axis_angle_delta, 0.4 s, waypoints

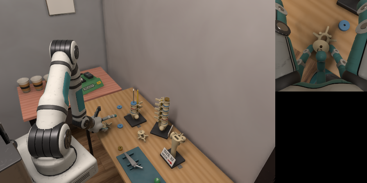R 457 282 43, 66 20 -72, -38 -73 -56, 92, tips 0 -113 134, 103 -33 136, 17 23 154, 12 -17 93, -27 -9 154. Base. Camera -75 -541 963, 60 57 -56, 70 -72 1

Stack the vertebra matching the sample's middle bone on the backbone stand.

position: 5.7 -4.4 13.5; rotation: -0.23 0.28 -0.93 7.3; gripper: 7.7; index: -0.1 0.0 0.1; middle: -0.8 -0.7 -0.3; ring: 0.0 0.0 0.0; little: 1.0 0.6 -0.3
